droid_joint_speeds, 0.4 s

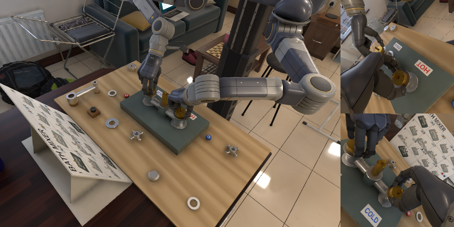R joints 41 94 -101 115 53 -59 70, 464 -77 128, 1 2 -100, 95 31 2, 30, tips 14 25 124, 25 66 125, 7 74 125, -10 40 59, -21 40 54. L joints 38 83 -89 80 117 -75 -69, 468 89 126, -1 -1 -100, 28 96 -1, 45, tips 15 -17 124, 24 -77 126, 6 -77 125, -10 -40 66, -22 -39 60. Torso joints 650. Base. Camera 938 414 713, -53 -43 -73, -68 73 7

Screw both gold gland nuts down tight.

[0.01, 0.01, 0.01, 0.02, 0.00, -0.01, 0.01, 1.00, 0.002, 0.003, 0.000, -0.001, -0.009, -0.001, -0.001, -0.007, -0.002, 0.000, 0.002, -0.003, -0.002, 0.005, -0.008, 0.00, 0.01, 0.00, 0.03, 0.00, 0.01, 0.02, 0.53, 0.000, 0.000, 0.000, 0.000, 0.000, 0.000, 0.000, 0.000, 0.000, 0.000, 0.000, 0.000, 0.000, 0.000, 0.000, 0.000, 0.000, 0.000, 0.002]
